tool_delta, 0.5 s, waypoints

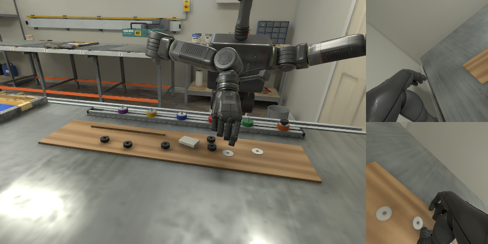R 136 294 511, 0 100 -1, -11 -1 -99, 25, tips 16 19 107, 16 75 107, 6 43 74, -10 40 66, -21 39 59. L 563 4 580, 0 100 0, 20 0 98, 96, tips 15 12 123, 21 -106 124, 4 -106 125, -13 -107 122, -28 -104 102. Base. Camera 337, 1 42 91, 100 -2 0

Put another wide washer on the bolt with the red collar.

R499499547500500500499t500500500i500500500m500500500l500500500 L500500500 B500500500
